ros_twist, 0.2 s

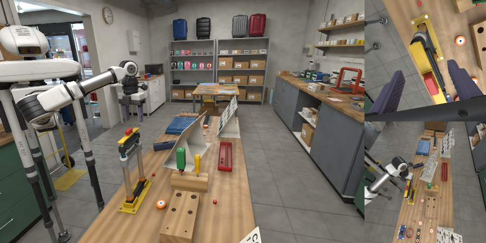R 575 358 397, 0 -1 -100, 80 60 -1, 64. Base. Camera 1398 120 685, -80 48 -35, 53 85 -3

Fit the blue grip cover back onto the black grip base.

twist: {linear: {x: -0.138, y: 0.172, z: -0.040}, angular: {x: -0.02, y: -0.04, z: -0.60}}
gripper: {position: 0.064}
cmd_vel: {linear: {x: 0.000, y: 0.000}, angular: {z: 0.00}}
